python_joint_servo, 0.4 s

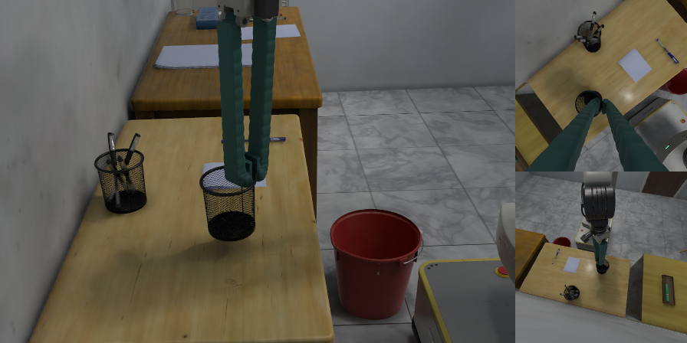R joints -18 16 96 1 64 63, 777 243 141, 5 3 -100, -71 -70 -6, 5. Torso joints 145. Camera 747 1147 637, 1 -87 -49, -100 1 -4
arm.servo_j([-0.319, 0.280, 1.681, 0.015, 1.124, 1.100])
arm.gripper.move(0.005)
torso.move(0.145)

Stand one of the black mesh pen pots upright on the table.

arm.servo_j([-0.405, 0.314, 1.677, 0.030, 1.088, 1.179])
arm.gripper.move(0.000)
